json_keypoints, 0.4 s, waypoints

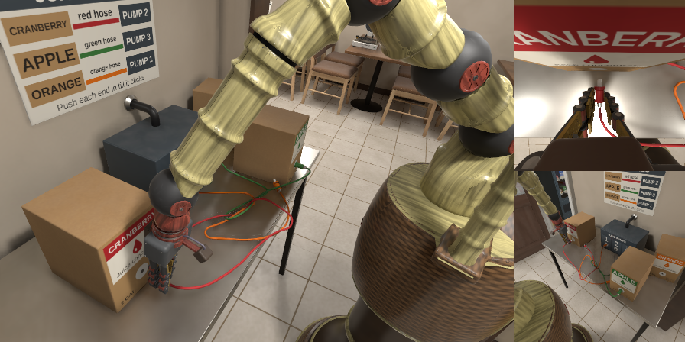R 434 558 68, 17 5 -98, 32 -95 0, 19. Base. Camera 35 769 686, 51 -64 -58, -74 -67 9
{"arm": {"points": [413.9, 551.3, 186.5, 427.7, 576.1, 68.3, 440.2, 539.7, 68.4]}, "base": [0.0, 0.0, 0.000]}

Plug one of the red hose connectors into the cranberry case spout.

{"arm": {"points": [421.7, 556.3, 187.6, 438.5, 571.9, 69.4, 444.8, 552.9, 69.4]}, "base": [0.1, 0.0, 0.000]}
